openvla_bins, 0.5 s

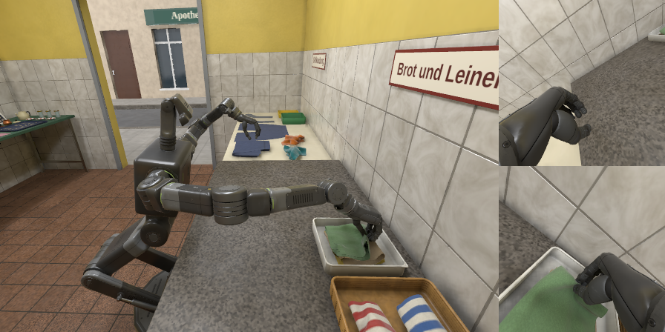R 390 223 813, 22 89 40, 97 -20 -10, 0, tips 18 39 124, 22 52 126, 6 49 126, -12 47 121, -28 49 109. L 20 -163 1365, 23 94 26, -97 20 12, 21, tips 15 -29 124, 21 -65 125, 4 -64 125, -13 -65 121, -28 -67 109. Base. Camera 604, -3 -91 -41

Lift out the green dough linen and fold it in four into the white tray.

129 129 129 128 129 128 0 128 128 128 128 128 128 128 128 128 128 128 128 128 128 128 128 128 128 128 128 128 56 128 128 128 128 128 128 128 128 128 128 128 128 128 128 128 128 128 128
